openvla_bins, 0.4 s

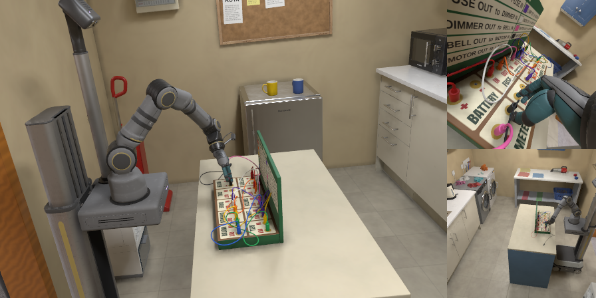R 24 113 1544, 30 88 37, 6 37 -93, 31, tips 10 19 104, 18 65 109, 3 60 105. Base. Camera 756, -9 -92 -37

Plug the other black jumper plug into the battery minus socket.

128 128 128 128 128 128 114 128 128 128 128 131 128 128 128 128 128 128 128
